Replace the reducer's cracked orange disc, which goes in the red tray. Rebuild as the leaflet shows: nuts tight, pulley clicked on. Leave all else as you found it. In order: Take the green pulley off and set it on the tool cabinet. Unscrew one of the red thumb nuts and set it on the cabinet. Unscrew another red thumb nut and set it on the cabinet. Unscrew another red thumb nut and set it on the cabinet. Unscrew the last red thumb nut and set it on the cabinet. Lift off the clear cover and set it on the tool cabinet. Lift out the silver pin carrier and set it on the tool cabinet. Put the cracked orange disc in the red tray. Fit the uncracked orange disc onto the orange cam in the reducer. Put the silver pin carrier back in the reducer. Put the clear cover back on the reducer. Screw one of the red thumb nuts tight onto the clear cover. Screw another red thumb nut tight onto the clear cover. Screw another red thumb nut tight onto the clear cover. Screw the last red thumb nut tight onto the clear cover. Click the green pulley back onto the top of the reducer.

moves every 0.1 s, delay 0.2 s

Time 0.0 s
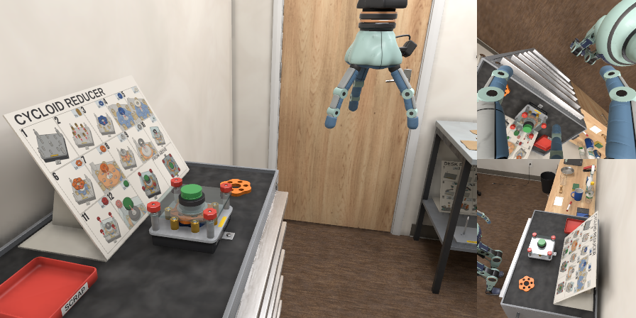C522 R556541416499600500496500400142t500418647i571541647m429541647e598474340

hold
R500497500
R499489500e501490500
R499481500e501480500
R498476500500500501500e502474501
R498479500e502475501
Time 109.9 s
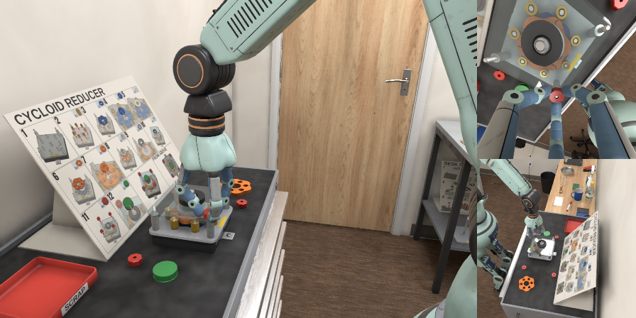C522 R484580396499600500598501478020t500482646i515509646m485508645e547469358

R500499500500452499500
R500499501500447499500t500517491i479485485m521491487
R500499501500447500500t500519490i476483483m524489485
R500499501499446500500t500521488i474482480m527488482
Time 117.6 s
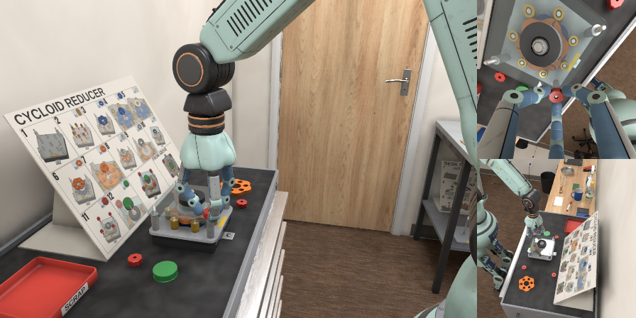C522 R484579396500600500597500476019t500482646i514508646m484509646e547469358

R500499500500496500500t500522487i473485480
R500499500500477500500t500521488i474486481m527484481
R500499499499457500500
R500499499499449500500m528484480
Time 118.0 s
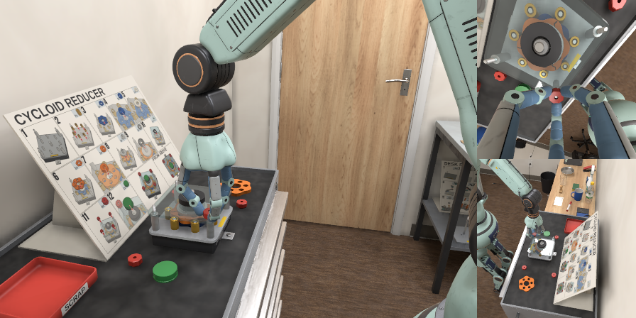C522 R484579396500600500600500499018t500483646i514508645m485509646e547469359

R500499499500447500500
R501499499500446500500
R501499500499447500500
R501499500499446500500
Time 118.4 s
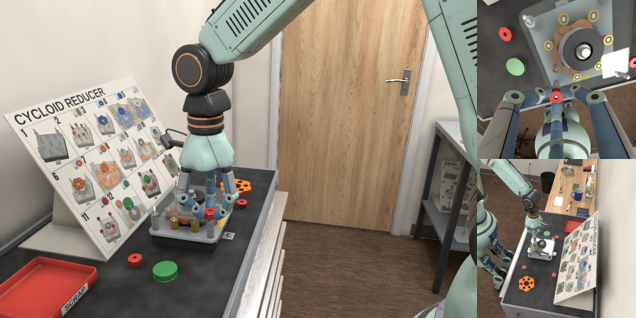C522 R484579396500600500571500571018t500483646i514508645m485509646e547469359

R501499500500445500500
R501499500500445500500
R501499500499446500500
R501499500499446500500
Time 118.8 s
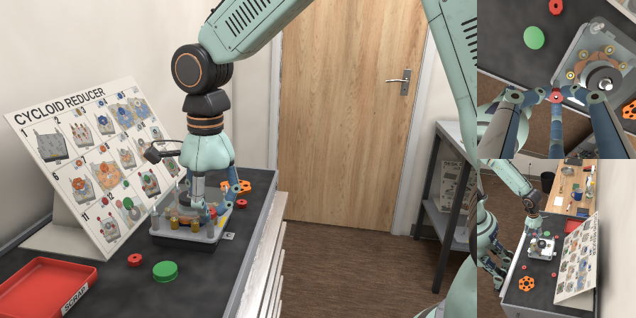C522 R484579396500600500508500600018t500483646i514508645m485509646e546469359

R501499501499446500500
R501499501500447500500i473487481m527483480
R501499501500447500500
R501499501499446500500
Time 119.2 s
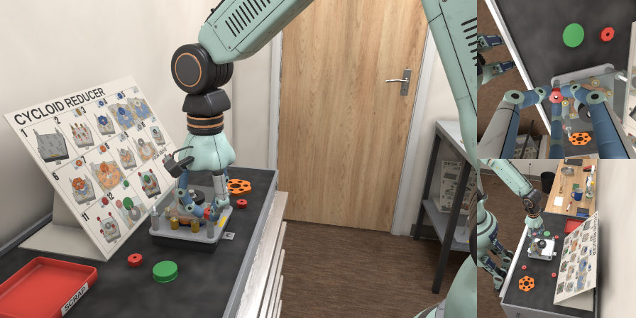C522 R484579396500600500426500567018t500483646i514508645m485509646e546469359

R501499501499446500500
R501499501500446500500
R500499501500446500500
R500499502499447500500
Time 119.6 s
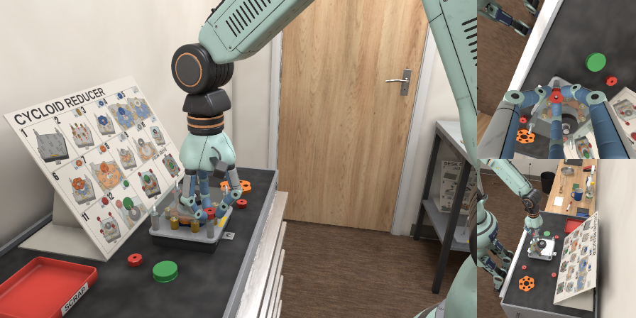C522 R484579396500600500400500502018t500483646i514508645m485509646e547469358

R500499502499446500500
R500499501500447500500
R500499501500447501500
R499499501499446501500
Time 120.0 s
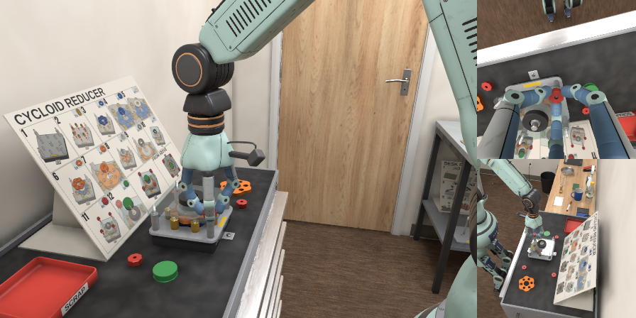C522 R484579396500600500436500423018t500483646i514508645m485509646e547469359

R499499501500445500500
R499499501500445500500
R499499500500445500500
R499499500500446500500
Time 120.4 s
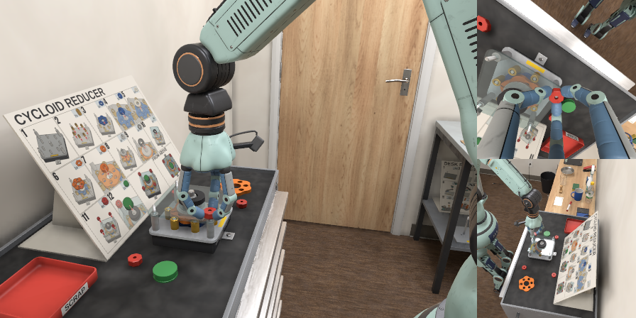C522 R484579396500600500502500400018t500483646i514508645m485509646e547469359

R499499500500450500500
R499499500500468500500
R500499500500489500500
hold
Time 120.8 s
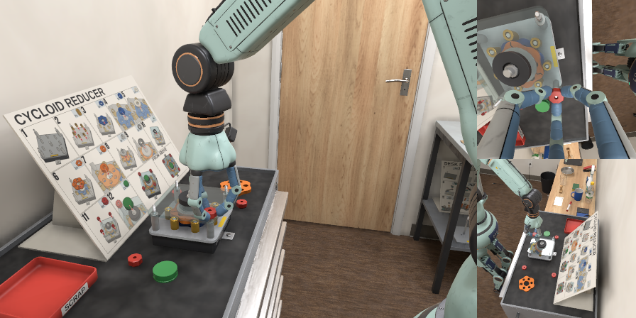C522 R484579396500600500565500424018t500483645i514508645m485509646e547469359

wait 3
R499498499
hold
hold
R500498500500501500500t500511494i485493492m515491491
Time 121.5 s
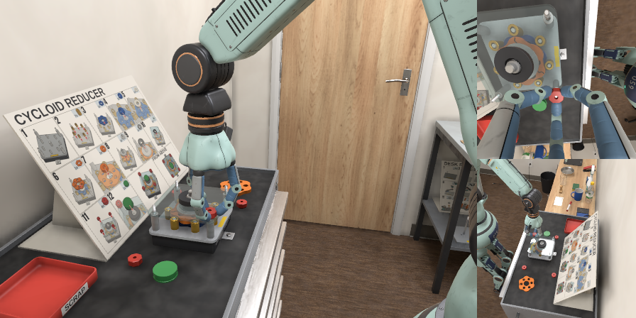C522 R484579396500600500565500424018t500483646i514508645m485509646e547469359

R500498500500504500500t500499500i499500500m501500500
R499498500500513500500t500498500i502501500m498501500
R499498500500523500500t500496500i503502500m497502500
R500499500500536500500t500495500i505504499m495502500
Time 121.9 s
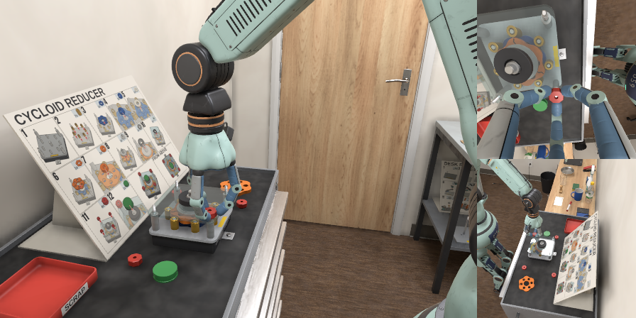C522 R484579396500600500558500419022t500481646i516509647m484511646e547469359

R500500499500547500500t500495500i505504499m495502500
R500500499501551500500i504503500
R500500500501551500500t500498501
R500500500500552500500
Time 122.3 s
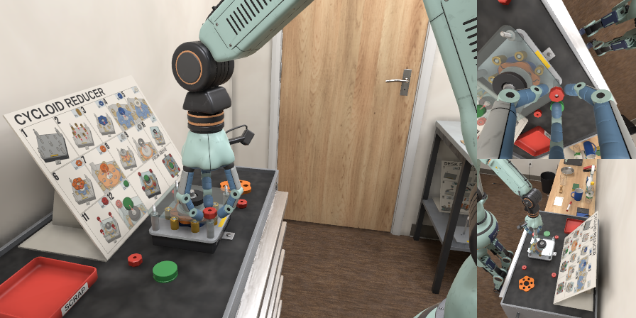C522 R484578396500600500489500401034t500476646i522513646m478513646e547469358

R500500500500552500500i500500501
R500500500500552500500
R500500500500552500500
R500500500500552499500
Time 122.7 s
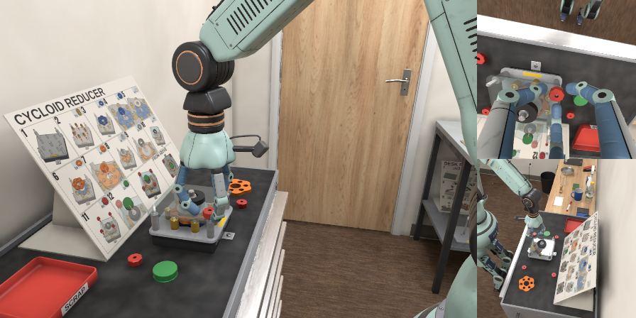C522 R484579396500600500429500430035t500475647i522513647m478513646e547469358

R500500500500552499500
R500500500501551500500
R500500501501552500500
R500500500500551500500
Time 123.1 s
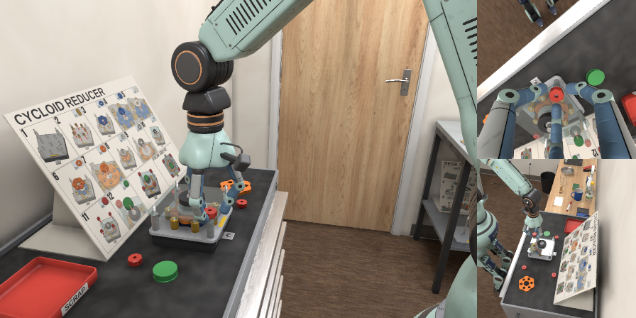C522 R484579396500600500400500509035t500475647i522513647m478513646e547469358

R500500500500552500500
R500500500500551500500
R500500500501553500500
R500500500501552500500
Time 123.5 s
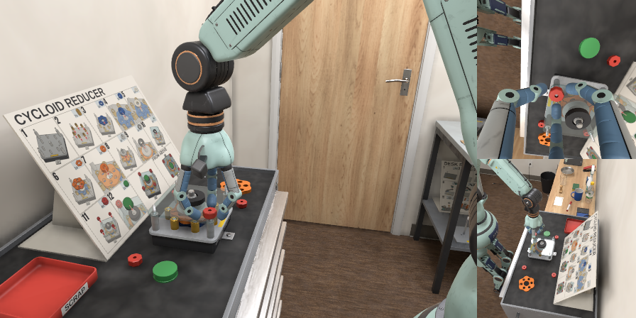C522 R484579396500600500429500570035t500475647i522513647m478513646e547469358

R500500500500551500500
R500500500500551500500
R500500500501551500500
R500500500501552500500
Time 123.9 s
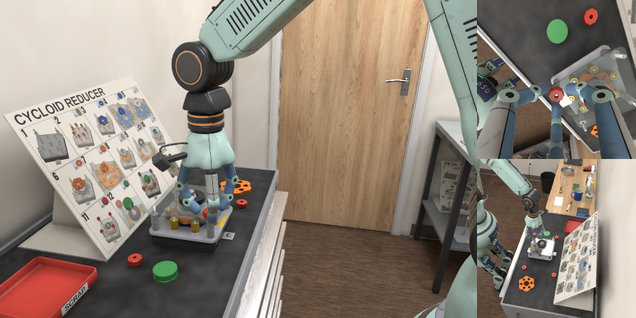C522 R484579396500600500498500600035t500475647i522513647m478513646e547469359

R500500500500553500500
R500500500500551500500
R500500500501552500500
R500500500501551500500
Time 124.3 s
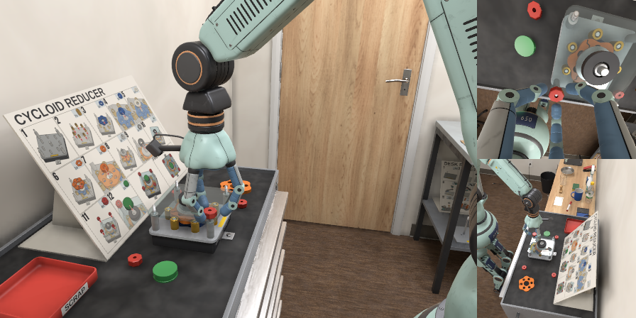C522 R484579396500600500576500565035t500475647i522513647m478513646e547469359

R500500500500551500500
R500500500500552500500
R500500500500549500500
R500500500500530500500
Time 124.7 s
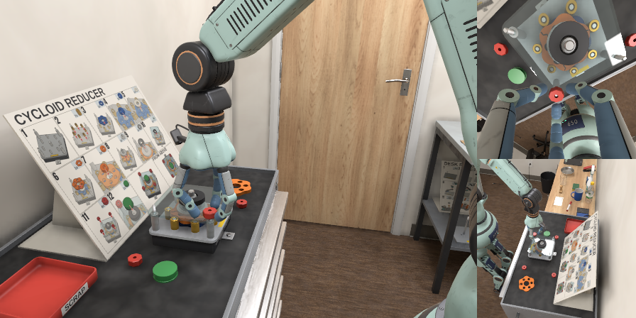C522 R484579396500600500600500494035t500475647i522513647m478513646e547469358

R500500500500511499500
hold
hold
hold
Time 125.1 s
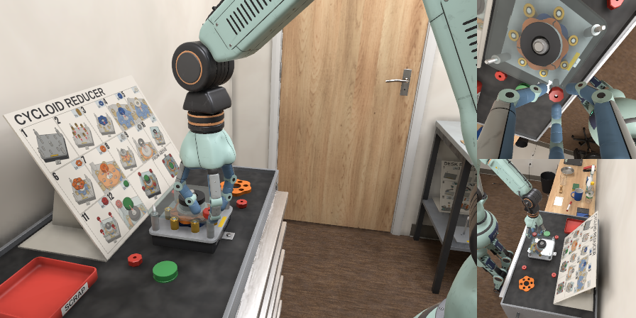C522 R484579396501600499597499476035t500475647i522513647m478513646e547469359

hold
hold
R500501500
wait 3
Rt500505500i495497500m503498501
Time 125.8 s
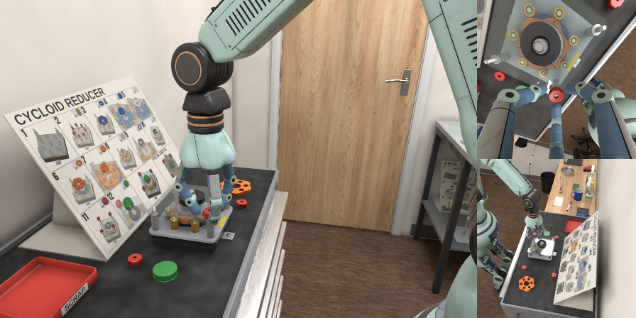C522 R484579396501600499597499476035t500475647i522513647m478513646e546469359

hold
Rt500506500i495497500m504498500
Rt500505500i496498500m505497500
Rt500503499i496497498m505497498
Rt500511495i485491492m515491493
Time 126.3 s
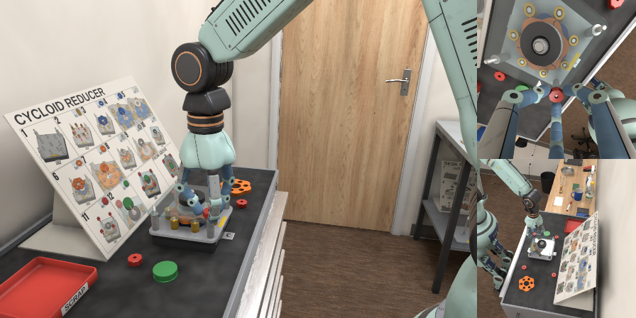C522 R484579396501600499597499476023t500481647i517510647m482510647e546469359

Rt500516491i479488487m520489488
Rt500514493i481489489m517490490
R500499500501488501500i482490490
R500499500501467501500t500514493i482490489m517490490
R500499500500452500500i482489489
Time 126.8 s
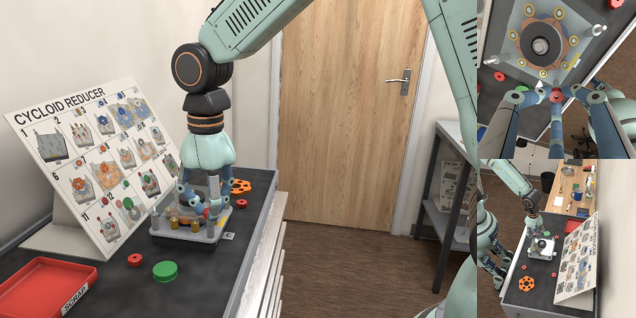C522 R484579396500600500599500483019t500483646i515509646m484509646e547469359

R501499500500447500500t500515492i481488488m519490488
R501499500500446500500t500518490i478487485m522488486
R501499500500446500500t500520489i476485483m525487484
R501499500499446500500t500522488i474485481m526486482
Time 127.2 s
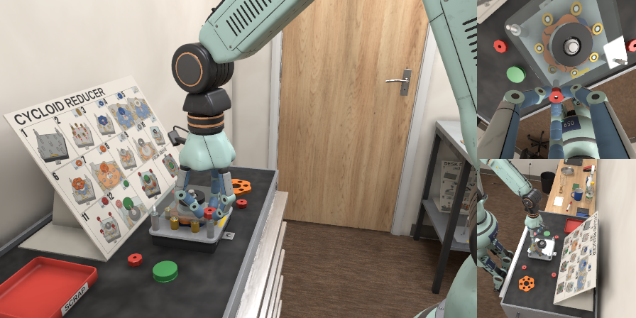C522 R484579396500600501588500547019t500483646i515509646m484508646e547469358

R501499500499446500500
R501499500500447500500i473485481
R501499500500446500500
R501499500500446499500
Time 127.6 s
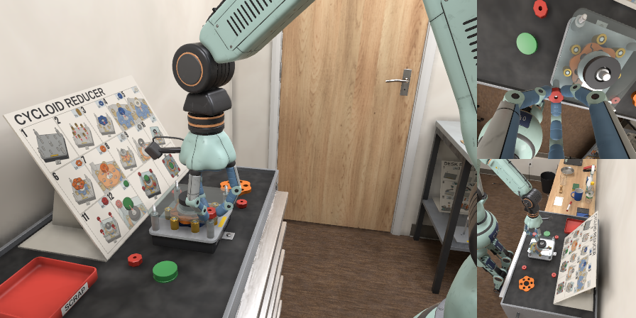C522 R484579396499600500517500598018t500483646i515508646m485508645e547469358

R501499501500446499500
R501499501500445500500
R501499501500446500500
R501499501500447500500
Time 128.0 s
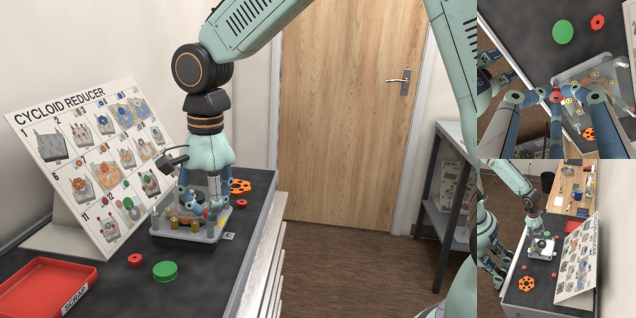C522 R484579396500600501449499586018t500483646i515508646m485508645e547469358

R501499501500447499500
R501499502500446499500t500521488i474486482
R501499502499446500500
R501499502499446500500
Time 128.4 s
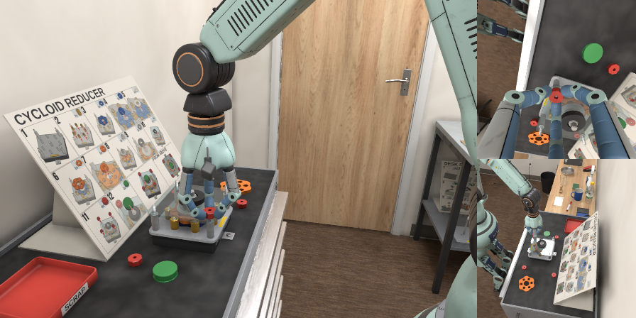C522 R484579396500600501401500513018t500483646i515508646m485509645e547469358

R500499502500447500500
R500499501500447500500
R500499501500446500500t500521488i472485481m526484482
R500499501500446500500
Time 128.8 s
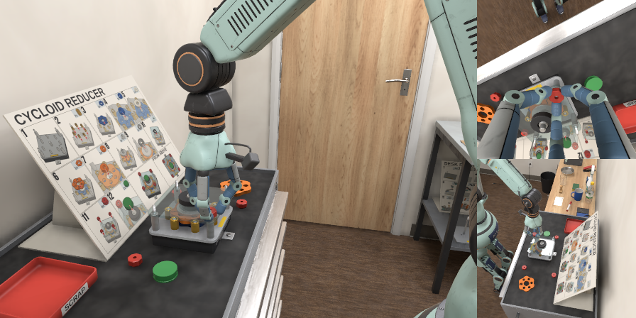C522 R484579396500600500416500445018t500483645i515508646m485509645e547469358

R500499501500447500500
R500499501500446500500
R499499501501446500500
R499499501501446500500
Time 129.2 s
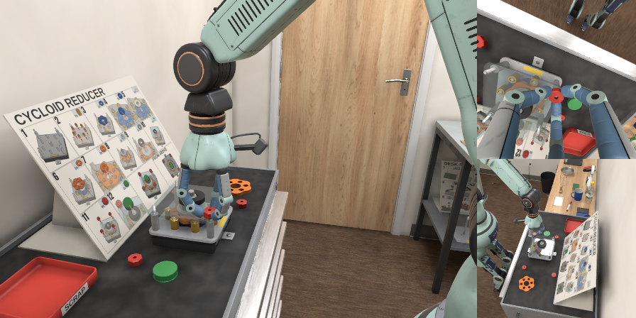C522 R484579396500600500491500400018t500483645i514508646m484508646e547469358

R500499500500447500500i474485481m527486481
R500499500500457500500
R500499500500479500500
Rt500518490i477487485m524487485
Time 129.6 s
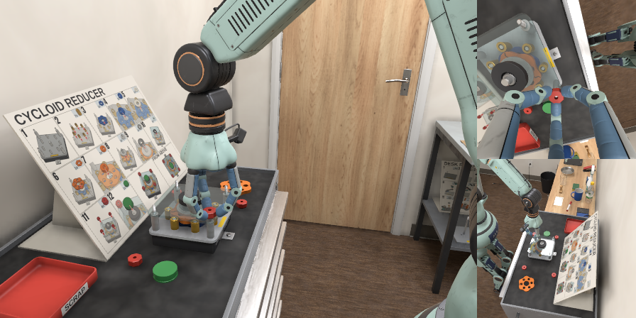C522 R484579396499600500561501421018t500483645i514508646m484508646e547469358

Rt500514493i482490489m519490489
R500499500500500500500
hold
Ri482489489
hold
hold
R500498500
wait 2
R500498500500501500500t500512494i485491491m516492491
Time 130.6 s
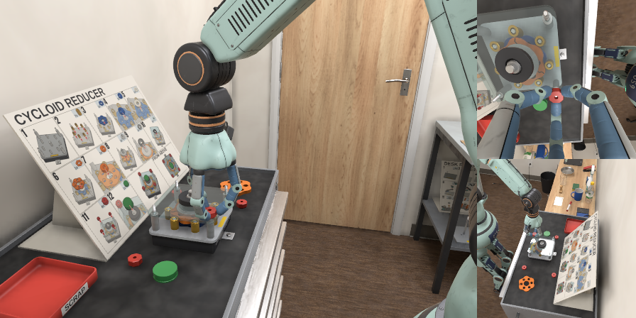C522 R484579396500600500564501423019t500483646i514508646m484508646e547469358

R500498500500504500500t500504498i495497497m506497497
R500498500500512500500t500499500i501501500m499500500
R500499500500523500500t500497500i502501500m497501500
R500499500500537500500t500495500i503502500m496502500
R500499500500547500500t500494500i505503500m495502500
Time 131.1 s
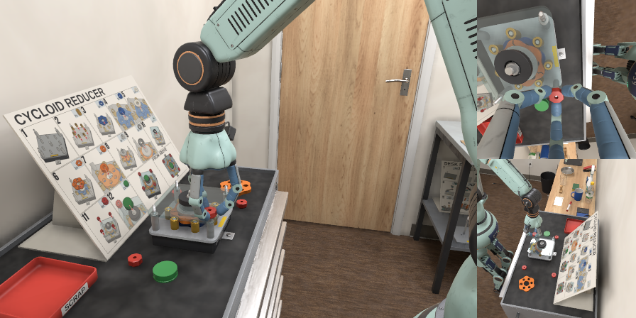C522 R484579396500600500549500413023t500481646i517509646m482510646e547469358

R500500500501552500500i505503500m496503500
R500501500501552500500m498501500
R500500500500553500500
R500500500500553500500
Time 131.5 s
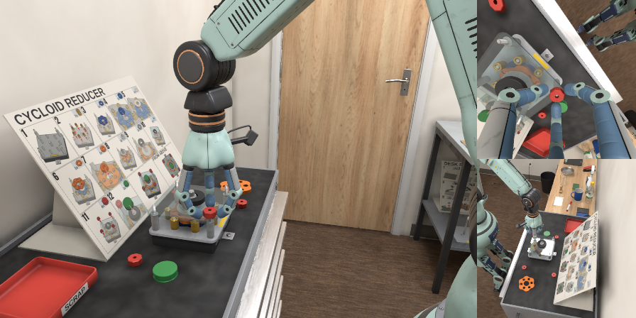C522 R484578396500600501488501401033t500475646i521512646m478512646e547469358

R500500500500552500500
R500500500500553500500
R500500500500552500500
R500500500500553501500
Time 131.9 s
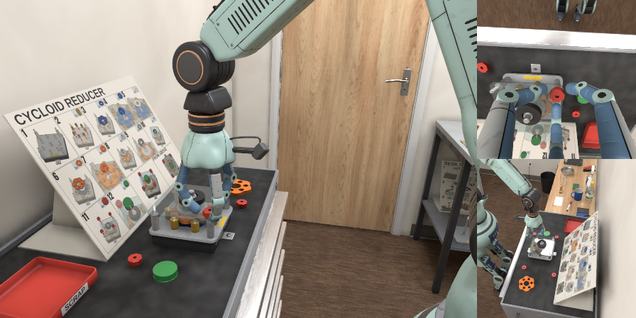C522 R484578396500600501421500439035t500475646i522513646m478512646e547469358

R500500500500552501500
R500500500500552500500
R500500500500552500500
R500500500500553500500
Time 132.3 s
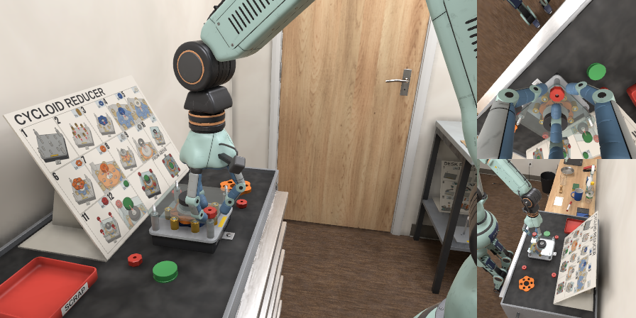C522 R484578396500600500403500523035t500475646i522513646m478512646e547469358

R500500500500553500500
R500500500500553500500
R500500500500552500500
R500500500501552500500
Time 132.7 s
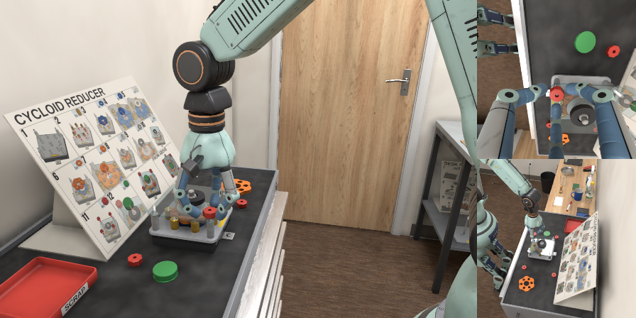C522 R484578396500600500448500585035t500475646i522513646m478512646e547469358

R500500500501553501500
R500500500500553501500
R500500500500552500500
R500500500500549500500
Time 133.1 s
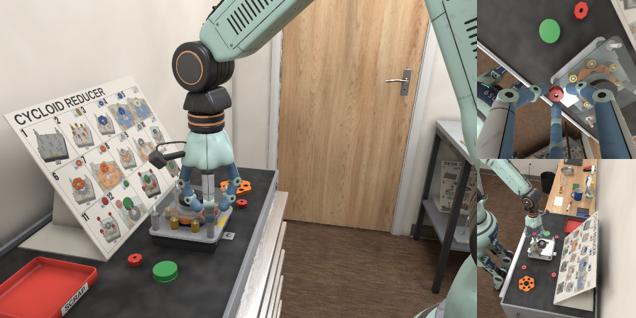C522 R484578396499600501514499599035t500475646i522513646m478512646e547469358

R500500500500530500500
R500500500500512500500
hold
hold
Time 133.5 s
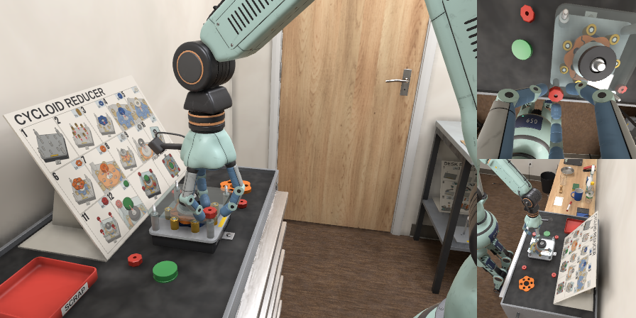C522 R484578396500600500565500576035t500475646i522513646m478512646e547469358

hold
hold
Rt500504500i496498500m504498500
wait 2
Rt500504500i496498500m504498500
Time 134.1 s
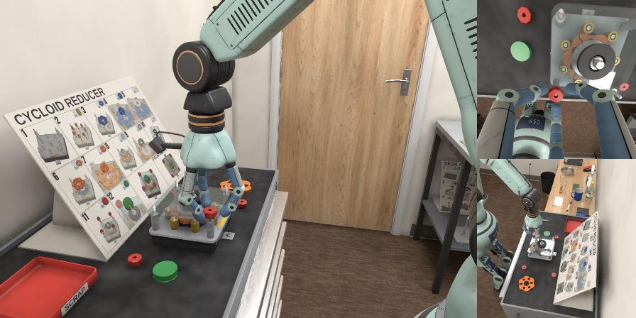C522 R484578396500600500565500576031t500477646i521512646m479512646e547469358

Rm504498500
Rt500499500i500500501m500501500
Rt500505497i493496496m507496496
Rt500515493i482489489m518490489
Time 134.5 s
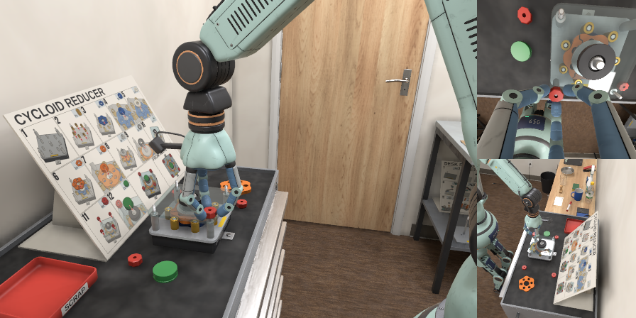C522 R484578396500600500565500576023t500479646i517510646m483510646e547469358

Rt500523487i473484480m527484481
Rt500523487i473485481m527485481
R500499500500488500500i474485481
R500499500500466500500t500522488
R500499500500450500500
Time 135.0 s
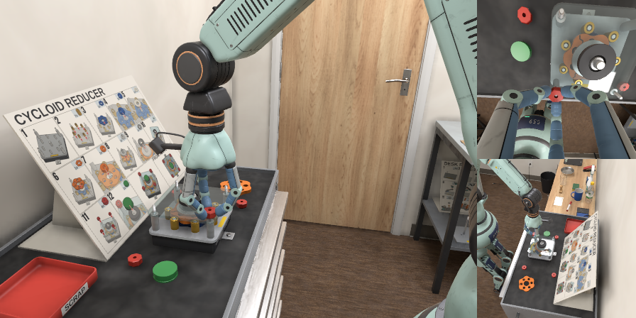C522 R484579396500600500564500577019t500482645i514508645m485508645e547469358

R500500500500446500500
R500500500499445500500
R501500500499445500500
R501500501500445500500
